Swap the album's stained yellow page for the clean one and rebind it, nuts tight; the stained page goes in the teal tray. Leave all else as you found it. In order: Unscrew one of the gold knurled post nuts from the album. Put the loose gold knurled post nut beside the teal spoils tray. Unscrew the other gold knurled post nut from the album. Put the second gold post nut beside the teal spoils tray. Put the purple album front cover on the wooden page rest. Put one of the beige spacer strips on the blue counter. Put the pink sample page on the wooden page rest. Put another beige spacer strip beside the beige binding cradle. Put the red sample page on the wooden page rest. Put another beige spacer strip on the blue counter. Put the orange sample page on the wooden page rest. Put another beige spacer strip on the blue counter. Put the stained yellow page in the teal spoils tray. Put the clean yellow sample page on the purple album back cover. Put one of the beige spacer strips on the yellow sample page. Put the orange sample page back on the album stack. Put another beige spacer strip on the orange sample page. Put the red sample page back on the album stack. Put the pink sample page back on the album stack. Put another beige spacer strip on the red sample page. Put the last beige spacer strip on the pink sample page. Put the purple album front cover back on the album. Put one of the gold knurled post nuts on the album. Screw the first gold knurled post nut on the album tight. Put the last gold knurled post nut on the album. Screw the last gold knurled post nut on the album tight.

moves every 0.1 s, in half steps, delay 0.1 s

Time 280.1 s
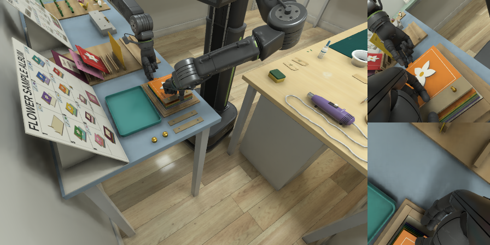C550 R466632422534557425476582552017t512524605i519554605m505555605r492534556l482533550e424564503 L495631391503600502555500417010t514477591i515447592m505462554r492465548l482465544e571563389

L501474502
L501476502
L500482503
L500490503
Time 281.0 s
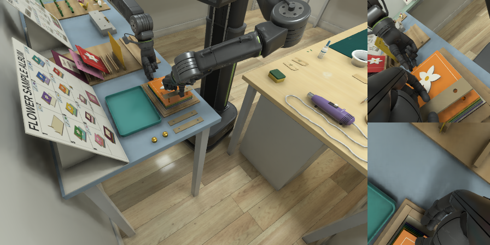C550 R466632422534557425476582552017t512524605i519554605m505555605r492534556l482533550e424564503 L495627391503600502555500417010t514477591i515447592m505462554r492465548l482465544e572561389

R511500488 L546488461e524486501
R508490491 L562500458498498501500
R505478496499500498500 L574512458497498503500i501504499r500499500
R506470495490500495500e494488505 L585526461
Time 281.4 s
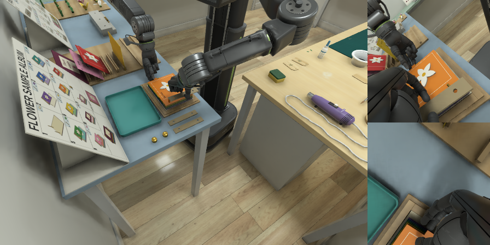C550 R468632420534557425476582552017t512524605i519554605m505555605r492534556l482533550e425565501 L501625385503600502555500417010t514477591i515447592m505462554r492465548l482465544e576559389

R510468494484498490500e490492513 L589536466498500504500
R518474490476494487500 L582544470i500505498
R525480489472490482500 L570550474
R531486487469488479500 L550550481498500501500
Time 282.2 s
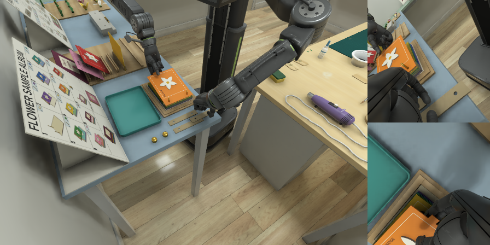C550 R475625415548532418487595530011t512528604i520552605m505552605r492534556l482533550e423568506 L522639375500600500556500417005t514475589i515451590m505462554r492464549l482465544e586562392

Rt500503500i500496500m500495500 Lt500504501i499493501m500500505r500500503l500500502
R501504504t500504500i500496500m500495500 Lt499508502i498488501m500501506r500500504l500501503
R501504504i500496500m500495500 Lm500500505r500501503
R500506503t500504500i500496500m500495500 Lm500500504r500500502l500501502
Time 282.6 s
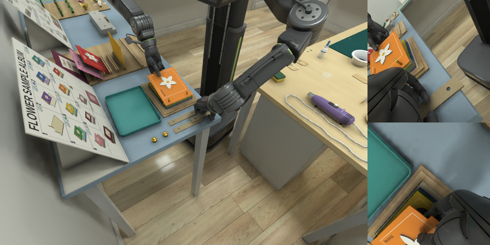C550 R476626415549531418488595528002t512532604i520547605m506547605r492534556l482533550e423569507 L522641375500600500556500417013t514479590i514443591m505463560r492465552l482466547e586563393

R500504503t500504500i500495500m500498500 L498494501m500500502r500500502
R500502503497500500500t501507497i499497499m499497498 L494478500500496500500l500500501
R501496502t503521490i498492495m499490494r500500498l500500498 L489458499500490500500l500500501
R501488502496500498500t505532481i496486492m498484490 L477438498500482500500r500501502l501501502
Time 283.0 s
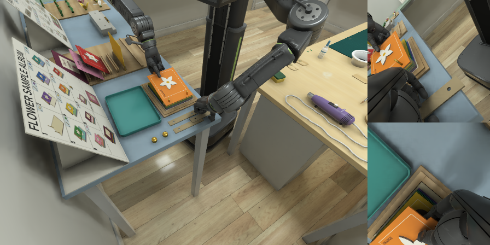C550 R475627415549530418488595528000t512534605i520544606m505545606r492534556l482533550e423569507 L522640375500600500556500417017t513481591i514440591m505463562r492465554l482467548e586563393

R501480502495500497500t505533479i496484491m498483489r500500497l500500498 L468428496500474500500r500501501
R501482502m497482489l500500498 L457422492500464500500
Ri494486493r500500498 L447418490500458500500e500468494
R500494503i495485492r500500498l501500498 L441416490500454500500e498470494
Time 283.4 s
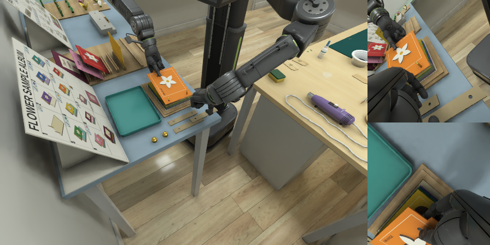C550 R476624415549528417489596526000t512536603i521543604m506545605r492534552l482533547e423569508 L516629374501600500568500427017t513481591i514440591m505463562r492466555l482468550e588558392

Rr500500498 L443420491500454500500
Rt506531480i497483491r500500498l500501498 L458442494498466501500
L477466498
Rr500500498l500500498
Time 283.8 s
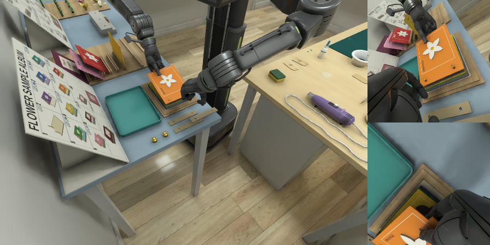C550 R476624415549528417489596526000t512536603i519544605m505544605r492533550l482534545e423569508 L508617372501600500583499444017t513481591i514440591m505463562r492466555l482468550e588555392

L498494501
hold
hold
Rm498482488r500501499l500501500
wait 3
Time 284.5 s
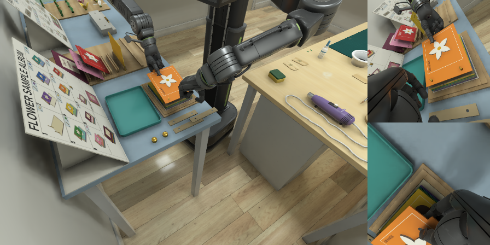C550 R476624415549528417489596526000t512536603i520544604m505544605r492534548l482535543e423569508 L507616372500600500584500446017t513481591i514440591m505463562r492466555l482468550e588554392

R501486502497500500500
R501476502496500498500r500501499
R500476503
hold
R500492503499500498500
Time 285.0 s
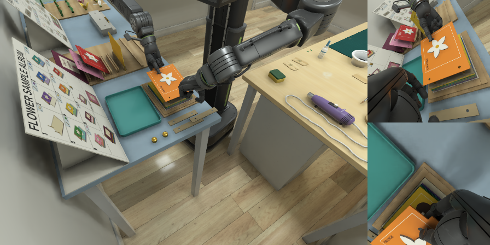C550 R476621415549526417490596524000t512536603i520544605m505544605r492535547l482535543e422568508 L507616372500600500584500446017t513481591i514440591m505463562r492466555l482468550e588554392

hold
hold
hold
R472480501499504496500
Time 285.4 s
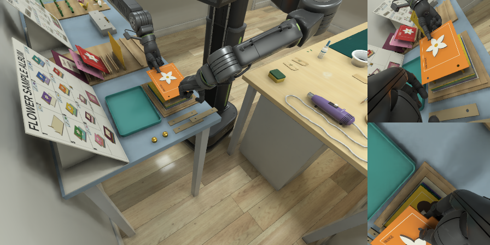C550 R476621415549526417490597524000t512536603i520544605m505544605r492535547l482535543e422568509 L507616372500600500584500446017t513481591i514440591m505463562r492466555l482468550e588554392

R439460499498508494500 L498498504
R404442498495510491500 L495502510500502500500
R384434499491512489500 L490506516500508500500
R371428502487512488500 L483512530500516500500
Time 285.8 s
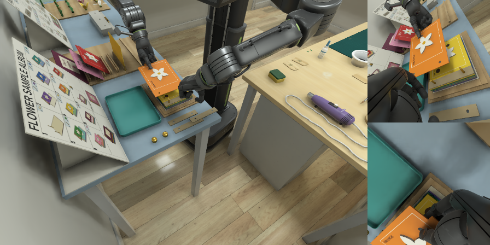C550 R466615414547523415495597523000t512536603i520544605m505544605r492535547l482535543e420565512 L507617372500600500584500445017t513481591i514440591m505463562r492466555l482468550e588555392

R366426509481510490500 L475520545500526500500
R367424519476508494500 L463530561500536500500
R367424532470508499500 L453536574500542500500
R370430548463506506500 L454542576500544500500
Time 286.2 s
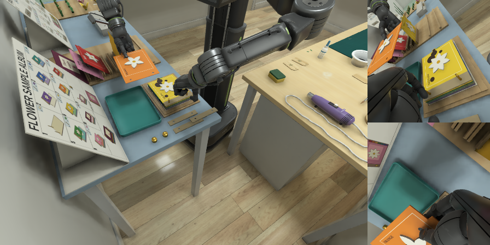C550 R442601416543510410501599512000t512536603i520544605m505544605r492535547l482535543e415562526 L502621380500600500573500431017t513481591i514440591m505463562r492466555l482468550e582558390

R373440564459504514500e493508603 L457546570501540502500
R377456581457502524500e500512611 L467548554501532502500
R382474596459500532500e508516614 L478548539500522500500e456522498
R389498607461498541500 L488534523500512500500
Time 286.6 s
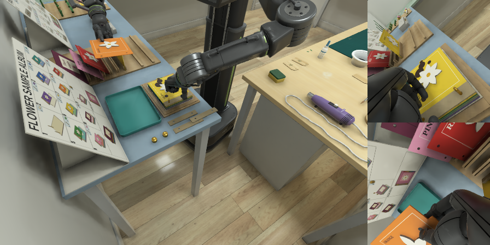C550 R424593425541496409493599492000t512536603i520544605m505544605r492535547l482535543e414562539 L496628389500600500559500419017t513481591i514440591m505463562r492466555l482468550e575561390

R399518615466498547500
R407540619473498552500
R411554618480500554500
R415566617486502554500
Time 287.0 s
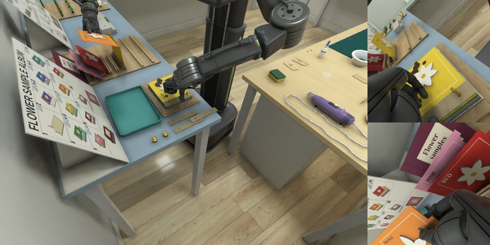C550 R407596443544490411469592474000t512536603i520544605m505544605r492535547l482535543e417566557 L495631391500600500556500417017t513481591i514440591m505463562r492466555l482468550e572563389

R419576614490504553500
R423582610494504555500
R431582604497504552500
R450560577498504538500
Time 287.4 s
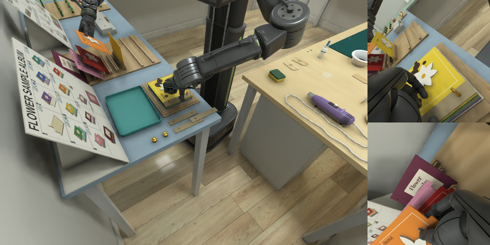C550 R393608461544498410444577470000t512536603i520544605m505544605r492535547l482535543e423571569 L495631391500600500556500417017t513481591i514440591m505463562r492466555l482468550e572563389

R474534543
hold
hold
hold
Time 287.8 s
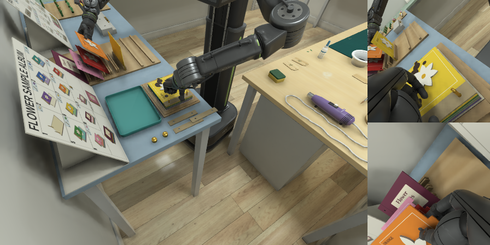C550 R388615468543503410434569471000t512536603i520544605m505544605r492535547l482535543e426574573 L495631391500600500556500417017t513481591i514440591m505463562r492466555l482468550e572563389

hold
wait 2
R504498499 L503500500
hold
Rt507531481m498481488r499501500
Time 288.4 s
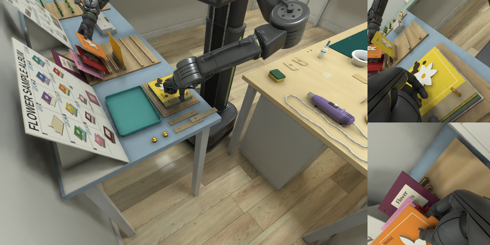C550 R388615468543503410434569471000t512536603i520544605m505544605r492535547l482535543e426574573 L495632391500600500556500417017t513481591i514440591m505463562r492466555l482468550e572563389

hold
hold
R504512502500500503500 L503506500
R505526503498498507500 L503514500
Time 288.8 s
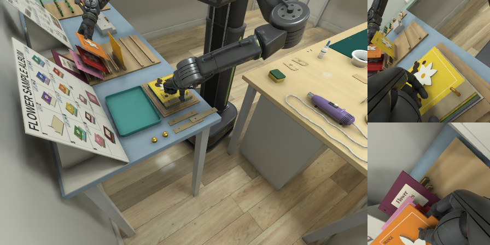C550 R389615468543503410434569471000t513536603i520544605m505544605r491536547l482535543e426575573 L495632391500600500556500417017t513481591i514440591m505463562r492466555l482468550e572563389

R508538503499498508500 L503520500
R510540505 L503520500t501497499i500503500
R512540505 L503514500t501495499i500505500
R514536507500500503500t504525487i496487494m499486491 Lt501495500i501505500
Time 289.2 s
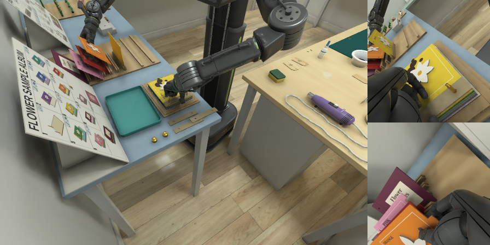C550 R390620468544504410432567470000t513536603i520544605m505544605r491536547l482535543e428578573 L495635391500600500556500417015t514480590i514441591m505463562r492466555l482468550e572564390

R511526507500500500500t501509496i499496498m500495497 Li501505500
Rt500499500i499501500m500501500 L501500502i500505500
R505504503502500496500i498502500 Lt499504500i500505500
Rt500499500i499502500m500502500 Lt500501499i500501499
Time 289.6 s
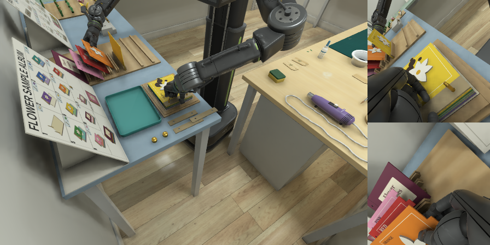C550 R391625469544504410432566470000t513534604i521545605m505545605r491536547l482535543e429581573 L495635391500600500556500417009t514477591i515447592m505463562r492466555l482468550e572565390

R504498502503500497500t500499500i500502500m500502500 Lt500497498i500502498m500500498r500500498l500499499
R501498504503500497500t500495500i499506500m500506500r500499501l500500501 Li501502498m500500497l500500498
R490498525t500492500i500508500m500508500r500499504l500499503 Lt501496499i501504499r500500497
R476498546m500506500r500499503 Lm500500497l500500498
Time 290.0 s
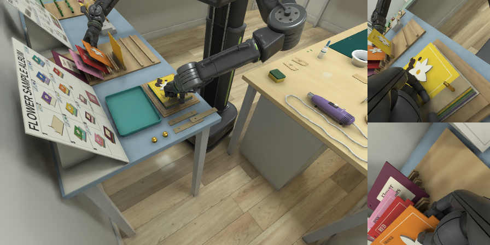C550 R391625470544505410433568471009t513529604i520551605m505551605r491535549l482534544e429580573 L495635391500600500556500417009t514477590i515447591m505463560r492466553l482467548e571565390

R471494559502498496500r500499505l501498503e503484519 Lt500497499r500500498l501500498
R478486558501496492500i500501501l501499503e498476520 Lm500500497r500500498
R498470541500492482500r500500504l501499502e493468516 Lr500500498l500500498
R518456521501488473500i499500500r500500502e492470512
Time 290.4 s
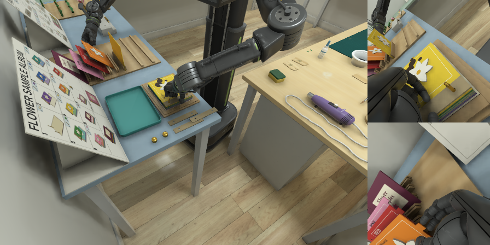C550 R387624478545504411435571471016t513525604i521554605m505554605r491534553l482533548e429578576 L495635391500600500556500417009t514477591i515447592m506463557r492466551l483467546e571565390

R539444493501484465500t500499501r500500502l500500501e487468503 L503496500m500500498r500499498
R554438467503482461500l500500501e484476490 L503490500
R562436440505480456500l500500501 Lm500499498l500499499
R565438419509482455500
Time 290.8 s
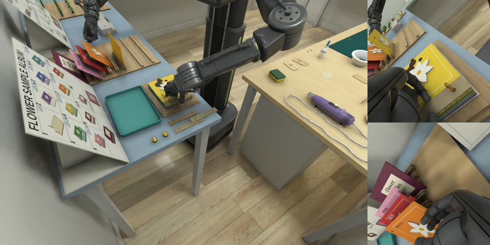C550 R394614475553494415456583467017t512524605i520554605m505554605r491534555l482532550e427572576 L495634391500600500556500417009t514477591i515447592m506463554r492465549l482467545e572564390

R565446400513482457500 Lr499499499
R563454386516484460500
R560464376519486463500
R559472368521488466500 L501498502
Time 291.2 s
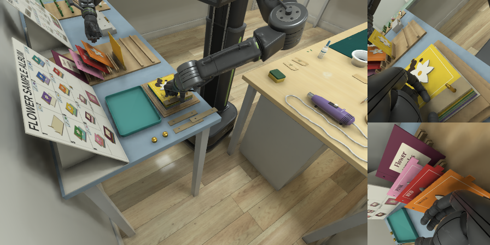C550 R404606458559488420479593471017t512524605i520554605m505554605r491534556l482532550e422574564 L495634391500600500556500417010t514477591i515447592m506462554r491464548l482466544e572564390

R562480366525490471500
R562486366526494475500
R566496368528496481500
R571504371532498486500
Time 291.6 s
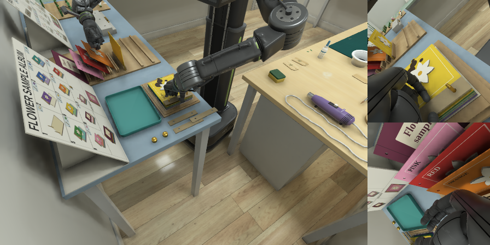C550 R413604439561489421494598482017t513524605i520554605m505554605r491534556l482532550e419575550 L495634391500600500556500417010t514477591i515447592m506462554r491464548l482466544e572564390

R581512379535500491500
R587520389539504496500e501476378
R597530407539508503500e504470394
R604538427542510509500
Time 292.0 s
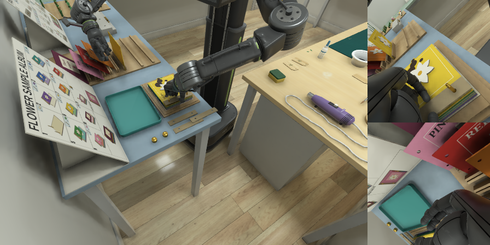C550 R428607418560503420500600504017t513524605i520554605m505554605r491534556l482532550e418573526 L495634391500600500556500417010t514477591i515447592m506462554r491464548l482466544e572564390

R611546458544512515500
R615550484544514521500
R617552514542516525500
R616554535539516527500
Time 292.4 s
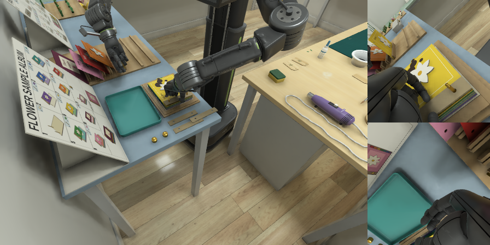C550 R443615412554525420492597525017t513524605i520554605m505554605r491534556l482532550e419569517 L495634391500600500556500417010t514477591i515447592m506462554r491464548l482466544e572564390

R612554554537516529500
R607552564533516530500
R590550560528514526500
R576548549521512522500
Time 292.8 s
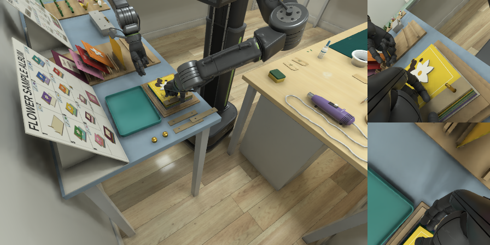C550 R461625420541548423480588544017t513524605i520554605m505554605r491534556l482532550e420564510 L495634391500600500556500417010t514477591i515447592m506462554r491464548l482466544e572564390

R555544527514508514500
R537540510
R523528502
R511516501
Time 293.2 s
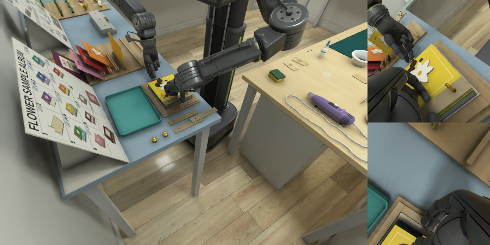C550 R469632424534557425476582552017t513524605i520554605m505554605r491534556l482532550e423566505 L495634391500600500556500417010t514477591i515447592m506462554r491464548l482466544e572564390

hold
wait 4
L500498503
R498498504 L498498504
hold
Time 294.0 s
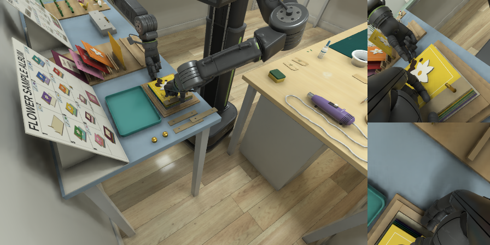C550 R470634424534557425476582552017t513524605i520554605m505554605r491534556l482532550e424567504 L495634391500600500556500417010t514477591i515447592m506462554r491464548l482466544e572564390

hold
hold
hold
L500496503502502496500
L500492503502502493500
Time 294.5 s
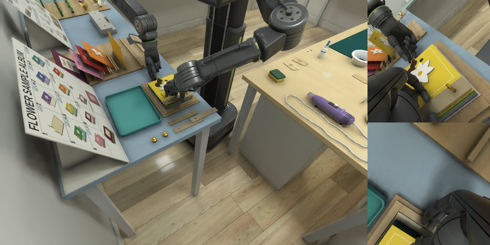C550 R470634424534557425476582552017t513524605i520554605m505554605r491534556l482532550e424567504 L495634391500600500556500417010t514477591i515447592m506462554r491464548l482466544e572564390

L498486501502500493500
L500480503502500496500
L501474502
L501470502
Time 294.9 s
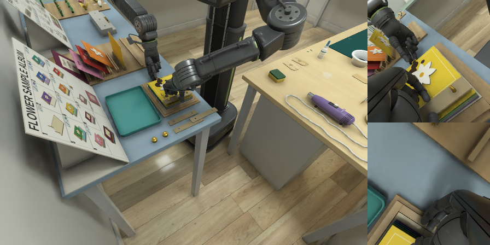C550 R470634424534557425476582552017t513524605i520554605m505554605r491534556l482532550e424567504 L495632391503600502556500417010t514477591i515447592m506462554r491464548l482466544e571563389

L500470503
L500472503
L500480503
hold
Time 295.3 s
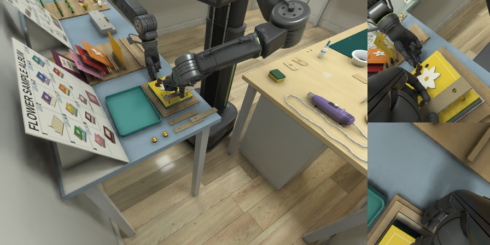C550 R470634424534557425476582552017t513524605i520554605m505554605r491534556l482532550e424567504 L495628391503600502556500417010t514477591i515447592m506462554r491464548l482466544e572562389

hold
hold
hold
R502500496 L508488491
R505500490 L519480479
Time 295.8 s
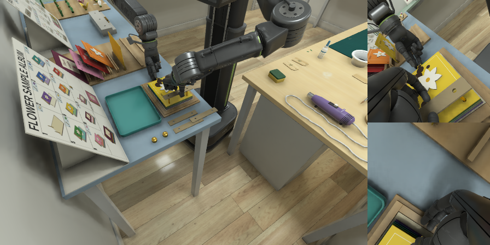C550 R470634424534557425476582552017t513524605i520554605m505554605r491534556l482532550e424567504 L495627391503600502556500417010t514477591i515447592m506462554r491464548l482466544e572561389

R510498487 L535482470
R511496485 L551494470498500501500e534486503
R509488489 L569512476498500504500
R508480491499500498500 L579528482
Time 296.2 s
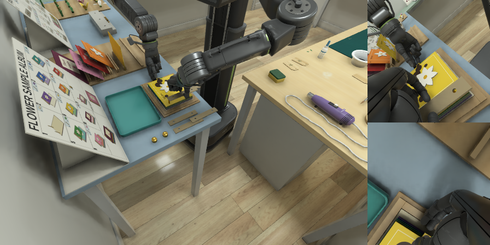C550 R470633423534558426476582552018t513524605i520554605m506555605r491534556l482532550e425567502 L501625386503600502556500417010t514477591i515447592m506462554r491464548l482466544e575560389

R508474488492500494500 L582546488498500504500
R508470491485500492500 L573554493
R510474487476496487500 L556556497
R511478482472492482500 L538554499497500500500
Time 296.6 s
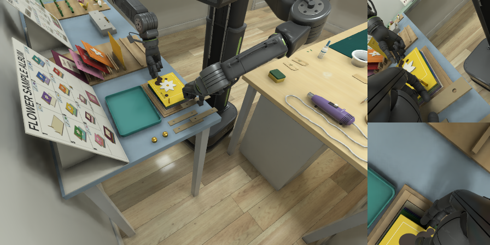C550 R472629420536553423478585549018t513524605i520554605m505555605r491534556l482532550e425567502 L513632384500600501556501417010t514477591i515447592m506462554r491464548l482466544e584560391

R515486477468486478500 L521550500
R518492474468486478500t500504499i500498500m500497500 L511542501t500498499i500504498l500499500
R513496481476488484500t500507499i500496500m500495500 L504528502t500499499i500501499l500499500
R508500491t500506500m500495500 Lt500501500i500499500l500501500
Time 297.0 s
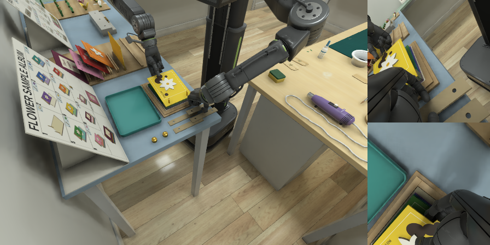C550 R475627416546536419486593533014t513526604i520553605m505553605r491534556l482532550e424570506 L517640383500600500556500417010t514477591i515447592m506462554r491464548l482466544e586563392

R503502500t500504500i500496500m500495500 Lt500502500i500498500l500501500
R500504503t500504500i500496500m500495500 L500498503t500503500i500498500
R500504503499500498500t500504500i500496500m500494500 Lt499505500i499493500m500501503r500501502l500500501
R500504503t500504500i500496500m500494500 L498494501t499503500i499494500m500500505r500501504
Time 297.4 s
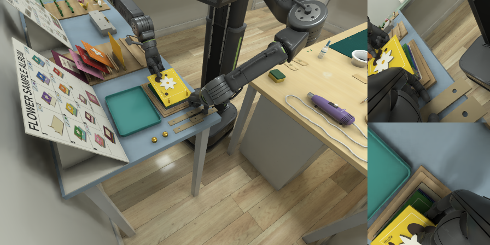C550 R475627415548531418487595529003t513532604i520548605m505547606r491534556l482532550e424572507 L517641384500600500556500417013t514479591i515445592m506462554r491464548l481466544e585563392

R500504503t500504500i500495500m500498499 L496478498500496500500t500501500i499496500m500500505r500501503l501501504
R500504503t500499500i500495500m500500499 L492456494500490500500m500500505
Rt501514495i499495498m499492496r500500499 L487438485500482500500r500500502l501500503
R501496502497500500500t503527486i497490494m498485492r500500497l501500498 L481428477500474500500l500500502
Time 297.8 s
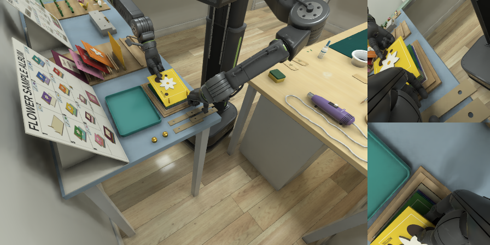C550 R475628415549531418488595529000t513533605i520544606m506544605r491534555l482532550e424572508 L516636382501600500559500419017t514481591i514440592m506463561r491466552l482467548e587561392

R503488500496500498500t506536477i496485491m498481489e497492500 L473422465500464500500m500500501r500500502e507470496
R501480502495500497500t506534478l501500498 L466418460501458502500r500500502l500500501
R501482502495500497500i497484491m497481488r500500498l501500498 L462416456501454502500
Rt506533479r500500498 L465420456500454500500
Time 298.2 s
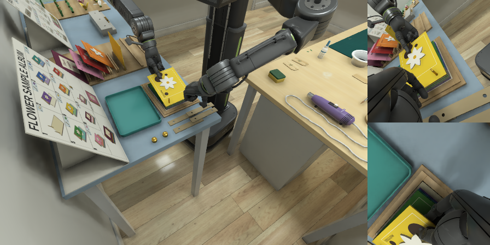C550 R476626415549529418489596527000t512536604i519544605m505544606r492534553l483532548e424572508 L512625377500600500573500431017t514481591i514440592m505463562r491466554l482467550e588558392

Rr500500498l500500498 L476442468498466501500r500501501
L486466483
Rt505533479r500500498l500500498
hold
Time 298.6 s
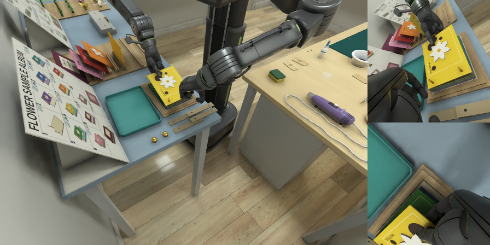C550 R476625415549528417489596526000t513536604i518544604m506544605r492534551l482533545e423571508 L508617372500600500584500445017t514481591i514440592m505463562r491467556l482467550e588555392

hold
Rr500501498l500501499
R500496503497500497500
R500496503493500495500
R500496503492500497500
hold
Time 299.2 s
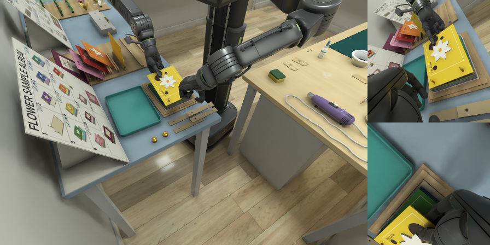C550 R476625415549526417490596525000t512536604i518544604m506544605r492534548l482534543e423571509 L507616372500600500584500446017t514481591i514440592m505463562r491467556l482467550e588555392

R500498503496500498500
hold
hold
hold
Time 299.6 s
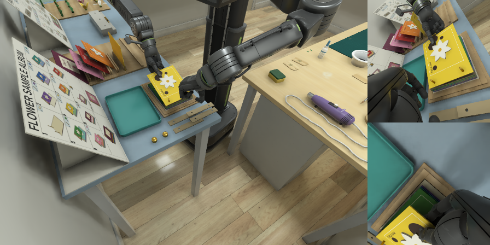C550 R476625415550524417491597522000t512536604i518544604m506544605r492534548l482534543e423572510 L507616372500600500584500446017t514481591i514440592m505463562r491467556l482467550e588555392

R498496504495502497500
R498496504492502494500
R498496504
R498496504495500497500
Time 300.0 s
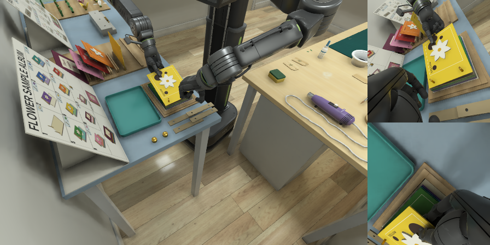C550 R475624415550520416494598520000t512536604i518544604m506544605r492534548l482534543e423573511 L507616372500600500584500446017t514481591i514440592m505463562r491467556l482467550e588555392

hold
R500498503
hold
hold
R501496504496500498500
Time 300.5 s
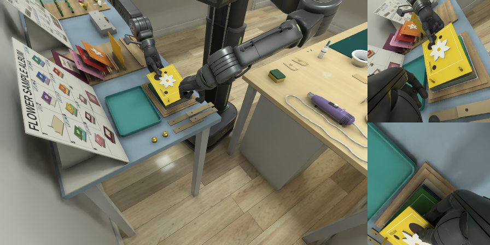C550 R475624415550519415494598518000t512536604i518544604m506544605r492534548l482534543e423573512 L507616372500600500584500446017t514481591i514440592m505463562r491467556l482467550e588555392

R503496503493500495500
R503496503493500495500
R501496504495500497500i498485492r500501499l500501499
hold
